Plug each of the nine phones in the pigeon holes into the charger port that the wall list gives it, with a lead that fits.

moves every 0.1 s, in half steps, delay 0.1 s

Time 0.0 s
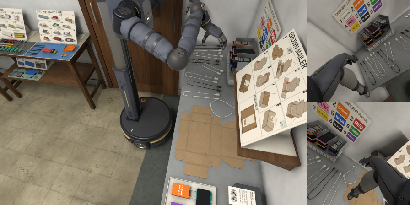C551 R572656479500600500597500476096t515488623i521606624m504606625r487607622l472604602e517627412 L564672605500600500403500524096t515512623i521394624m504394625r487393622l472396602e477664634

hold
R500502500 L500502500
R500510500e500510500 L500510500e500510500
R500522500e500522500 L500522500e500522500
R500532500e500534500 L500532500e500534500
R500540500e500540500 L500540500e498540500
R500550500e498546499 L500550500e496544499
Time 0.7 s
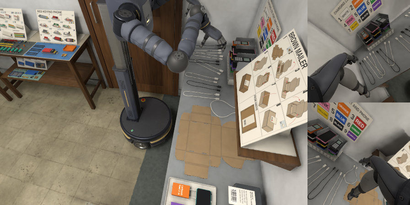C551 R572661479500600500597500476096t515488623i521606624m504606625r487607622l472604602e517631413 L564676605500600500403500524096t515512623i521394624m504394625r487393622l472396602e477668634

R500552498e498546499 L500552500e495546497
R500548498e498544499 L500548500e497544497
R500540500e500540500 L500540500e500540500
R500538500e500540500 L500538500e500540500
R500538500e500540500 L498538500e500540500
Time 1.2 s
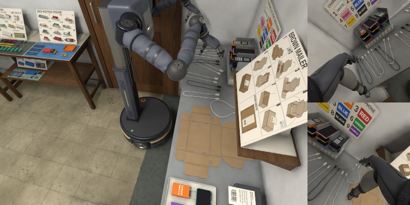C551 R572674479500600500597500476096t515488623i521606624m504606625r487607622l472604602e517643412 L564689605500600500403500524096t515512623i521394624m504394625r487393622l472396602e476680634

R500540500e500540500 L498540500e500540500
R500538500e500540500 L500538498e502540501
R500540500e500540500 L500540498e502540500
R500540500e500540500 L500538500e500540500
R500540500e500540500 L500540500e500540500
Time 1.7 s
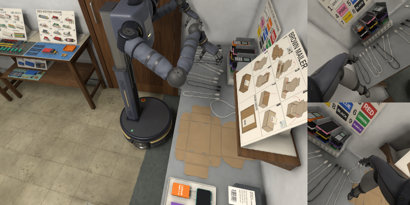C551 R572684479500600500597500476096t515488623i521606624m504606625r487607622l472604602e517654412 L564700605500600500403500524096t515512623i521394624m504394625r487393622l472396602e476691634

R498540500e500540500 L500542500e500540500
R498538500e500540500 L500538500e500540502
R500540498e500540500 L500540500e500540500
R500540500e500540500 L500540500e500540500
R500540500e500540500 L500540500e500540500
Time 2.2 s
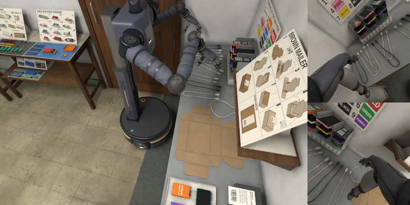C551 R572695479500600500597500476096t515488623i521606624m504606625r487607622l472604602e517665412 L564711605500600500403500524096t515512623i521394624m504394625r487393622l472396602e476702634

R500538500e500540500 L500538500e500540500
R500538500e500538500 L500536500e500540500
R500536500e500538500 L500536500e500538502
R500530500e502536500 L500532500e505536503
R500522500e502528500 L500522500e507530504
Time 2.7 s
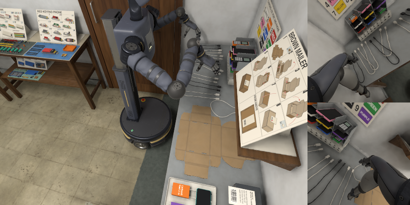C551 R572706479500600500597500476096t515488623i521606624m504606625r487607622l472604602e517676412 L564721605500600500403500524096t515512623i521394624m504394625r487393622l472396602e476712634

Re502514500 L500510500e505516503
R500502500
hold
hold
hold
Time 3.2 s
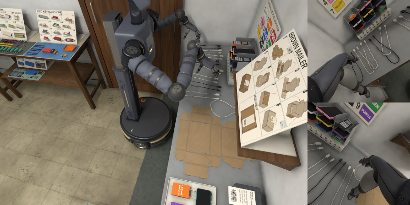C551 R572709479500600500597500476096t515488623i521606624m504606625r487607622l472604602e517680413 L564724605500600500403500524096t515512623i521394624m504394625r487393622l472396602e477716634

hold
Lm500503500
Li498500500m500520498r500513502l500503502
Li496500500m500547483r501546492l502524507
Li495500500m502555459r502561468l506556494
Lm502539454r502549450l507561465
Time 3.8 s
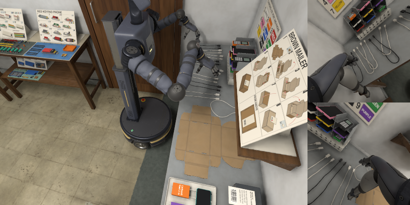C551 R572709479500600500597500476096t515488623i521606624m504606625r487607622l472604602e517680413 L564724605500600500403500524091t515512623i519394624m504418622r488412623l472403606e477716634

Li498500500m502515468r502521458l504537454
Ll501509465
Lm500500496l500500488
Lr500500495l501499495
Rm500497500
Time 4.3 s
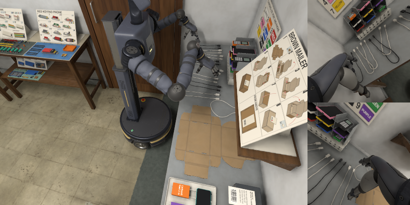C551 R572709479500600500597500476096t515488623i521606624m504606625r487607622l472604602e517680413 L564724605500600500403500524072t515512623i515395624m506456575r490460571l478462562e477716634

Ri498500500m500480498r500487501l500497502 Lr500499497
Ri496500500m501453483r500460494l502476507
Ri495500500m502444459r502439468l506444494
Rm502461454r503450451l507439465
Ri498500500m501485468r502476453l504463454
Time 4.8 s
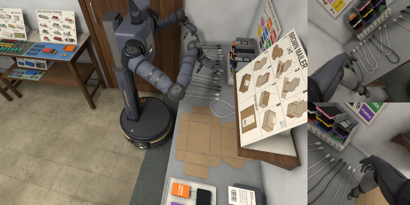C551 R572709479500600500597500476079t515488623i517606624m505558607r487564613l474575609e517680413 L564724605500600500403500524072t515512623i515394624m506456574r490460567l479461560e477716634

Rr501496474l501491465
Rm500500496r500500491l500500488
Rl501500498
Rl501500498 B498500496
Rl501500498 B494500486
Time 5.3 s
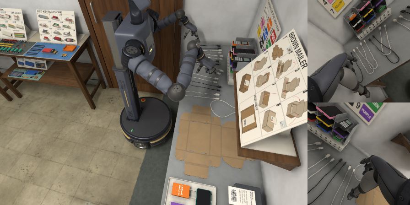C551 R572709479500600500597500476072t515488623i515605624m506544575r490540567l478538562e517680413 L564724605500600500403500524072t515512623i515394624m506456574r490460567l479461560e477716634

B489500473
R495498497l500501499 L497498497 B484501460
Rl500501499 B479501449
B475501440
R498500499 B472502433
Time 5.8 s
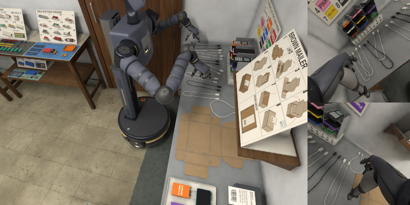C551 R560709468500600500594500465072t515488623i515606624m506544574r490540567l479539560e498680408 L567724593500600500406500535072t515512623i515394624m506456574r490460567l479461560e483716633

L500498500 B470502426
B469502424
B469502424
B469502425
B470502428
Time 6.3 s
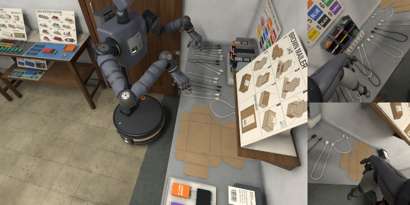C551 R525709447500600500581500441072t515488623i515606624m506544574r490540567l479539560e449680406 L566724566500600500419500559072t515512623i515394624m506456574r490460567l479461560e497716627

B472502433
B475502441
B480501452
R502500501 L502502501 B484501463
L502502501 B489501474
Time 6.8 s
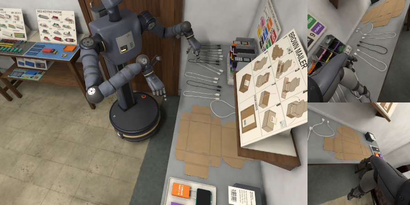C551 R492709437500600500564500424072t515488623i515606624m506544574r490540567l479539560e408680415 L559724543500600500436500576072t515512623i515394624m506456574r490460567l479461560e507716619

B494501486
R504500499 L500500502
hold
hold
hold
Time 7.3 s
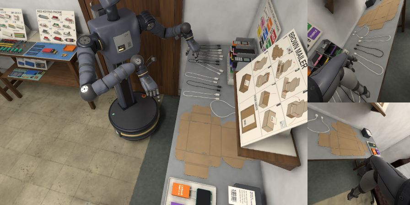C551 R485709436500600500561500420072t515488623i515606624m506544574r490540567l479539560e401680419 L557724539500600500439500580072t515512623i515394624m506456574r490460567l479461560e508716617

hold
hold
L501500498
L504498493499502496500
L507496486500506492500
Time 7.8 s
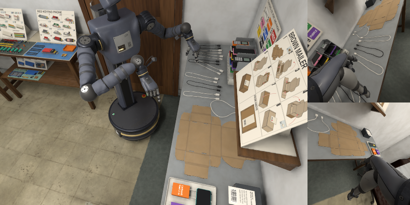C551 R485709436500600500561500420072t515488623i515606624m506544574r490540567l479539560e401680419 L558724539500600500439500580072t515512623i515394624m506456574r490460567l479461560e508716617

L509494477499510488500
L512492471499512486500e515504486
L514490464498514482500e518506481
L518486455499516478500e524502480
L519482448498520474500e526500479
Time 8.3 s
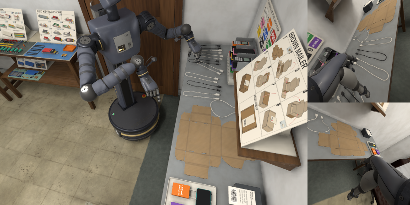C551 R485709436500600500561500420072t515488623i515606624m506544574r490540567l479539560e401680419 L561722532511599498447507585072t515512623i515394624m506456574r490460567l479461560e512717614

L520478444497522470500e527498477
L518474438498524466500e531498474
L519466432499526459500e534496471
L516462428500528455500e536492471
L513456425501530451500e536488471
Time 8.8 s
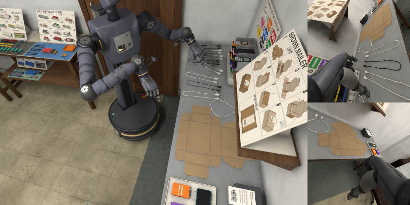C551 R485709436500600500561500420072t515488623i515606624m506544574r490540567l479539560e401680419 L567716516539592492471521593072t515512623i515394624m506456574r490460567l479461560e521716607

L510450422500532447500e538486468
L505444419501532442500
L501438418501534436500
L495432419502536432500e543470471
L487430421503536427500e543464475
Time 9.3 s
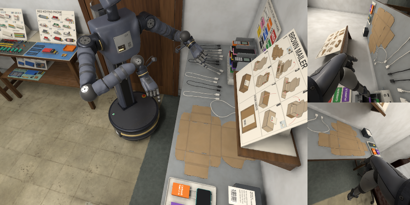C551 R485709436500600500561500420072t515488623i515606624m506544574r490540567l479539560e401680419 L571700494576561477511523597072t515512623i515394624m506456574r490460567l479461560e532711599

L480426425504534421500e542460478
L471426429506534414500e539456481
L462430435507536410500e538450485
L456436443508536406500e535446492
L449446450510534403500e534440496
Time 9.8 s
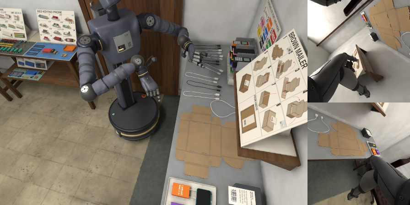C551 R485709436500600500561500420072t515488623i515606624m506544574r490540567l479539560e401680419 L565678473587499451549493587072t515512623i515394624m506456574r490460567l479461560e543700592

L441458460511534401500e529436501
L438476472513534400500e524436507
L436494482513536400500e519436512
L439514494515536400500e514436517
L444536507518536401500
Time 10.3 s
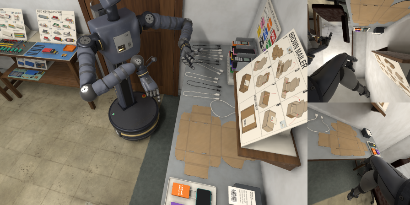C551 R485709436500600500561500420072t515488623i515606624m506544574r490540567l479539560e401680419 L548667463538443427541439568072t515512623i515394624m506456574r490460567l479461560e550684592

L449554520518538403500
L453566534521542405500
L450576549521548405500
L447576556522556409500
L445570556522560419500
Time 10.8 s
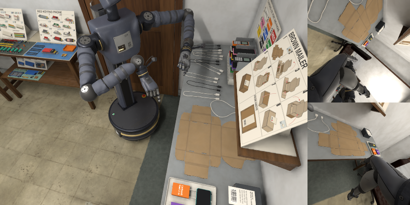C551 R485709436500600500561500420072t515488623i515606624m506544574r490540567l479539560e401680419 L530683469457459419491413549072t515512623i515394624m506456574r490460567l479461560e551670599

L452558550524556427500
L465548543523550433500
L484536535524544437500
L501528529525534439500
L520522524525524439500
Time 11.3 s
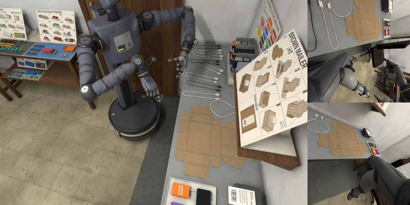C551 R485709436500600500561500420072t515488623i515606624m506544574r490540567l479539560e401680419 L518700484415520451456422544072t515512623i515394624m506456574r490460567l479461560e551667599

L535512518523516441500
L546500512520508444500
L553490506516500445500
L559482505512494448500
L560474502509490453500e507498478
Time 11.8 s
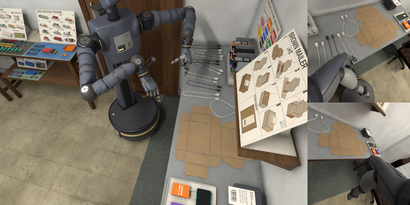C551 R485709436500600500561500420072t515488623i515606624m506544574r490540567l479539560e401680418 L530705489436570470424447538072t515512623i515394624m506456574r490460567l479461560e553665594

L558468503506488457500e505502478
L554462504505486460500e506500480
L548462503502486465500e504498483
L542462502501486469500
L536464504500486473500
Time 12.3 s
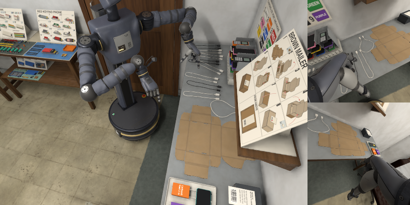C551 R485709436500600500561500420072t515488623i515606624m506544574r490540567l479539560e401680418 L547697490472591469406479526072t515512623i515394624m506456574r490460567l479461560e555664589

L530466503499486478500
L524472505498488482500
L517478504499492486500
L511486504500494492500
L504492501
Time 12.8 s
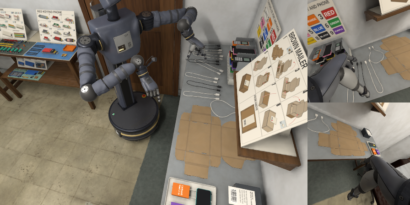C551 R485709436500600500561500420072t515488623i515606624m506544574r490540567l479539560e401680418 L556689491493594466401498515072t515512623i515394624m506456574r490460567l479461560e556663587

L502498500
hold
hold
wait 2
Rt500502500i500499500 L518518516498492499500t500498500i500501500
Rt500510501i500491501 L537538534496482499500t500490501i500509501
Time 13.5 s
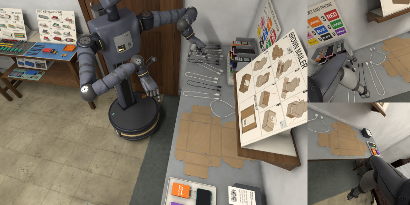C551 R485709436500600500561500420072t515488623i515606624m506544574r490540567l479539560e401680418 L556688491495594466401499513072t515512623i515394624m506456574r490460567l479461560e556663587

Rt500513501i500488501 L552552547494474499500t500487501i500512501
Rt500513499i500484495 L560558554492470500500t500487499i500516495
Rt500512493i500486489 L562562555494468499500t500488493i500514489
Rt500513485i500486484 L562562555494468499500t500487485i500514484
Rt501511485i501489488 L562562555493468497500t501489485i501511488
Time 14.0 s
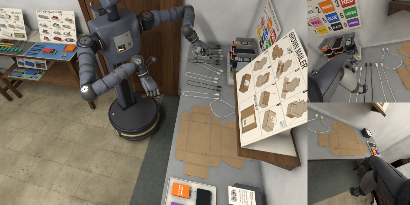C551 R485709436500600500561500420045t515505622i516585620m506544574r490540567l479539560e401680418 L571702503504592461401500490045t515495622i516415620m506456574r490460567l479461560e551664600

Rt501511489i501490494 L564560555493468497500t501489489i501510494
Rt501512495i501491498 L562560555493470497500t501488495i501509498
Rt501508498i501494499 L562562555495468497500t501492498i501506499
Rt500503500i500495500 L562562555495468497500t500497500i500505500
Ri500497500 L562562553495468497500i500503500
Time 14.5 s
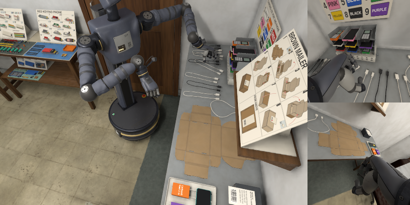C551 R485709436500600500561500420018t517523607i517569608m506544574r490540567l479539560e401680418 L588719518517590459408500461019t517477607i517431608m506456574r490460567l479461560e547664607

Rt500499500 L562562553495468495500
Rt500503500 L561562551495470495500t500497500i500501500
Rt500501499i500498499r500500499 L559564552495470495500t500499499i500502499r500500499
Rt500505498i501494498m500500498r500500498l500500498 L555566549495472497500t501495498i501506498m500500498r500500498l500500498
Rt500501499i500498499m501500500r500500499l500500499 L541560535497480497500t500499499i500502499m501500500r500500499l500500499
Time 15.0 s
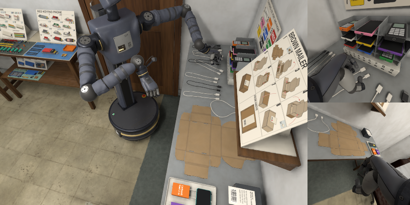C551 R485709436500600500561500420015t517525607i517567608m506544574r490540566l479539560e401680418 L606736532532587461423500437015t516475607i517433608m506456574r490460567l479461560e548667606

Rt501505499i501496499m500500498r500501498l500500499 L526548525499486496500t501495499i501504499m500500498r500500498l500500499
Rt500500501i499503501m500500501r500500501l500500501 L513528511500492498500t500500501i499497501m500500501r500500501l500500501
hold
Rt500499501
Lm500500501
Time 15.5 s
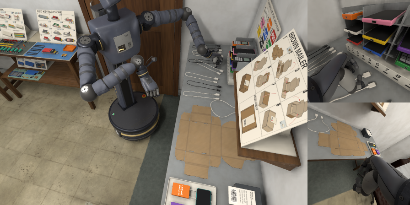C551 R485709436500600500561500420011t517528606i518565607m506544574r490540566l478539559e401680418 L613746538538585464430500428012t517472606i517435607m506456573r490460566l479461559e549671603

hold
hold
L512522489495500505500
L522542478490498511500
L520548481
L512542491497500503500
